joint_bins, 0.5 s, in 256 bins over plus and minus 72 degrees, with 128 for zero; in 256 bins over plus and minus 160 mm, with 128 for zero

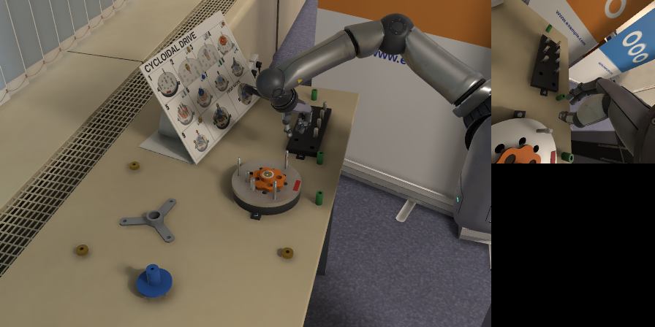R joints 122 23 43 77 115 103 -21, 507 -204 133, 0 0 -100, -57 -82 0, 23, tips 12 22 105, 20 57 106, 6 57 106, -8 34 55. Torso joints 755. Base. Camera 306 917 903, 22 -76 -61, -96 -28 0

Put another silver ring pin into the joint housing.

130 147 118 138 118 120 124 72 128 128 128 128 128 128 128 128 128 128 128 128 128 128 128 128
